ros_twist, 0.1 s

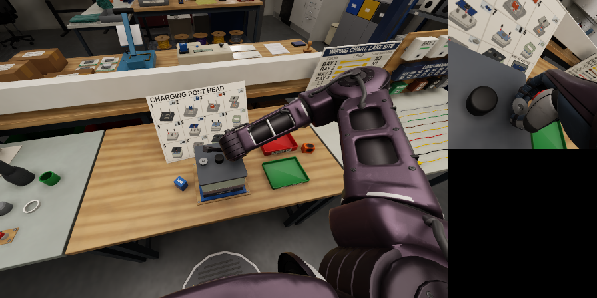R 465 -133 152, 1 0 -100, 89 -45 1, 23, tips 11 21 104, 20 56 105, 5 57 105, -9 35 47, -18 35 43. Base. Head -13 52. Camera 125 -19 641, 61 -13 -78, -22 -98 0

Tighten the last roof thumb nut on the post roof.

twist: {linear: {x: -0.001, y: -0.005, z: -0.007}, angular: {x: 0.00, y: 0.00, z: 0.00}}
gripper: {position: 0.021}
thumb: {thumb_x: -0.010, thumb_y: -0.051, thumb_z: 0.001}
index: {index_x: 0.000, index_y: 0.031, index_z: 0.001}
middle: {middle_x: 0.000, middle_y: 0.030, middle_z: 0.000}
ring: {ring_x: 0.002, ring_y: -0.010, ring_z: 0.000}
little: {little_x: 0.000, little_y: 0.000, little_z: 0.000}
cmd_vel: {linear: {x: 0.000, y: 0.000}, angular: {z: 0.00}}
head: {pan: 0.00, tilt: 0.00}
